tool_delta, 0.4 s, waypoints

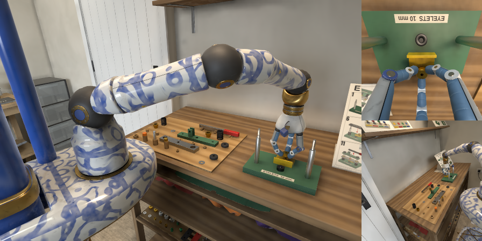R 349 410 659, 0 100 0, -39 -1 92, 18, tips 0 -17 146, 15 8 146, -15 9 146. Base. Camera 464, -2 38 93, 100 6 0

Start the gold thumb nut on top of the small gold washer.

R500500505500500500485t500511495i486493493m515490491 B500500500
